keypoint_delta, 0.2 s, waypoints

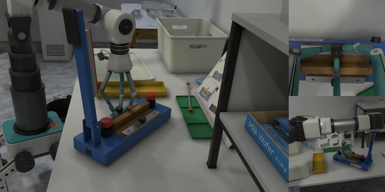R -66 506 895, 0 100 0, 91 0 42, 31, tips 0 -22 200, 19 11 200, -19 11 200. Base. Camera 1282, 2 45 89, 100 -4 0

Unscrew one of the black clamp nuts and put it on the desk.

R500500500501501531499501468t500500500i499500499m500500500 B500500500
